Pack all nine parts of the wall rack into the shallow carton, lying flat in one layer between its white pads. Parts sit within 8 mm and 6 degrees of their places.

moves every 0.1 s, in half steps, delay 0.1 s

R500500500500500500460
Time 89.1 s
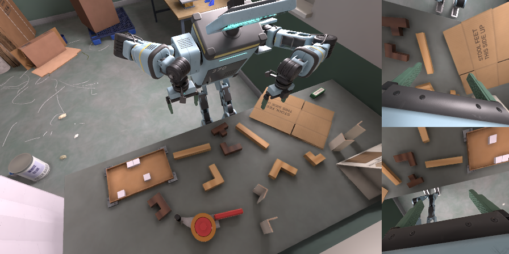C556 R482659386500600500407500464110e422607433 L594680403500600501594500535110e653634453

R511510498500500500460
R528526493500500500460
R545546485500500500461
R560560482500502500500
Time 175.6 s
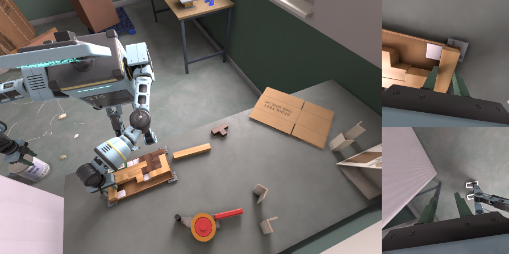C556 R275710349500600499480501598044e222647405 L384724313500600501407500464035e429669376

L502514500
L500512498
L500500498
hold
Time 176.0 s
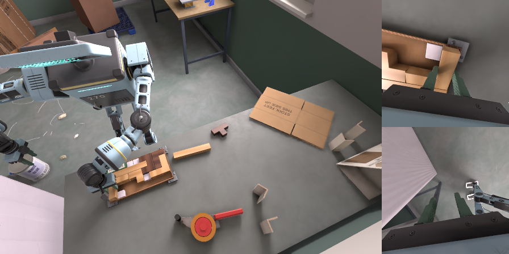C556 R275709349500600499480501598044e222647405 L384725313499600501407500464034e429670376

L500500498500500500500
hold
hold
hold
L500490498
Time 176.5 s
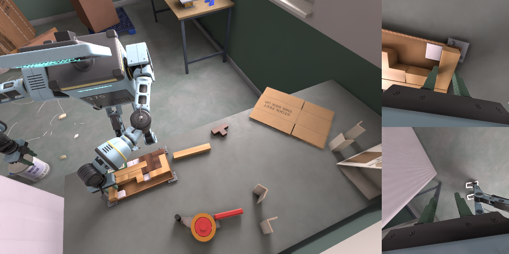C556 R275709349500600499480501598044e222647405 L384725313499600501407500464034e429670376

L502480498
L500470500
L500466500
L500470500
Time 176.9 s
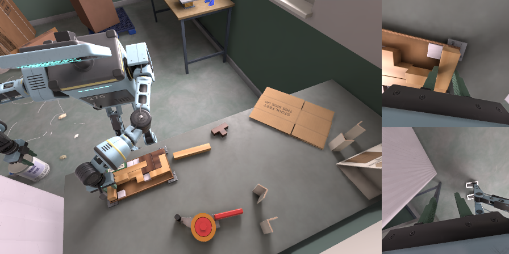C556 R275709349500600499480501598044e222647405 L384720312499600500407499464034e429668375

L500480502
L500488500
hold
hold
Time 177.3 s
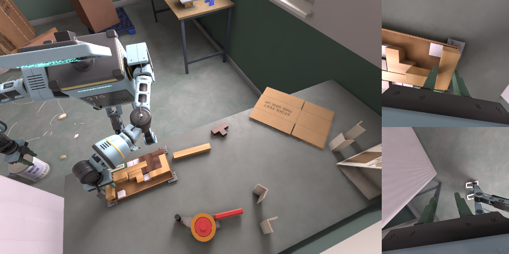C556 R275709349500600499480501598044e222647405 L385716312499600500407500464034e430666375

hold
L498502502508500503500
L498504500519500509500
L498504500525500510500
L496506501519500507500
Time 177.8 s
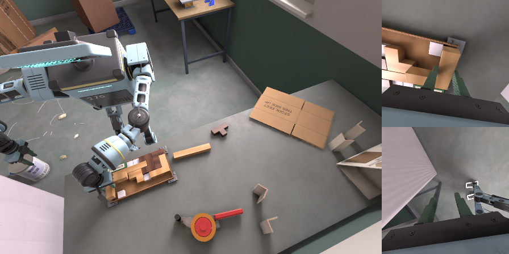C556 R275709349500600499480501598044e222647405 L384717312496600507407499464034e426665375

L498510502
L500510500502500500500
L502510500
L500510500
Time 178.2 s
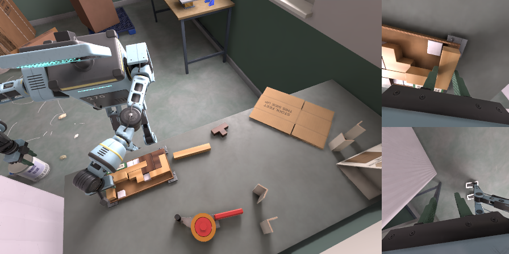C556 R275709349500600499480501598044e222647405 L384719313493598516407499464034e419663374

L500512500
L500512500
L500510500
L500510500
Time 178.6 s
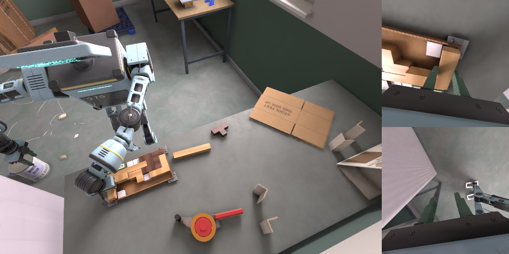C556 R275710349500600499480501598044e222647405 L384722313493598516407499464034e418664375

L500510500
L500510500
L500510500
L500510500
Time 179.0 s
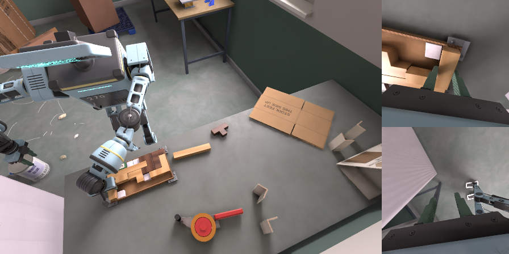C556 R275710349500600499480501598044e222647405 L384724313493598516407499464034e417665375

L500508500
L500508500
hold
hold
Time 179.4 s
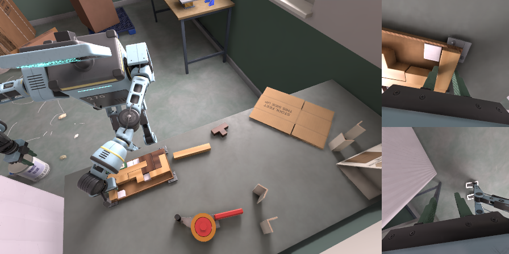C556 R275710349500600499480501598044e222647405 L384726313493598516407499464034e416666375

L500500502500500500510
hold
hold
hold
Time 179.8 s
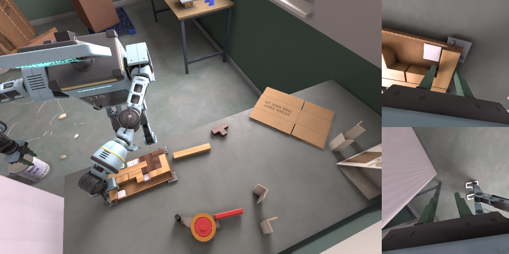C556 R275709349500600499480501598044e222647405 L384726313493598516407499464044e417666375

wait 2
L500482500
L504466501
L523470510
L543484523
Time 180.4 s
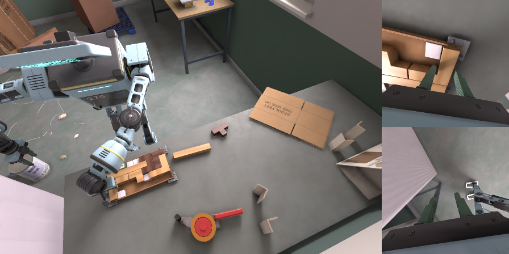C556 R275710349500600499480501598044e222647405 L384723313493598516407499464044e419665375

L557490532498498500511
L576492543
L595494553498496500500
L604496558498496500500
